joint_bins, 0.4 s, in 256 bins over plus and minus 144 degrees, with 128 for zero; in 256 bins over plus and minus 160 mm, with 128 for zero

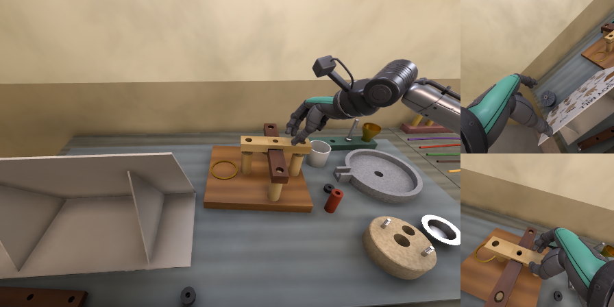R joints 77 62 -58 107 69 -63 58, 585 -196 165, 3 41 -91, 99 -11 -1, 26, tips 15 26 124, 24 66 125, 6 68 124, -10 40 63, -21 39 56. L joints 89 64 -20 104 81 -115 19, 441 350 401, 0 0 -100, -99 17 0, 96, tips 15 12 123, 24 -105 124, 6 -106 125, -10 -40 66, -21 -39 60. Torso joints 199. Base. Head -4 29. Camera 170 -6 456, 77 -6 -64, -7 -100 1

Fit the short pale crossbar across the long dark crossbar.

132 122 125 128 121 118 130 47 127 125 130 129 128 129 128 126 130 128 127 130 128 127 130 128 128 128 128 128 128 128 255 128 128 128 128 128 128 128 128 128 128 128 128 128 128 128 128 128 128 128 128 128
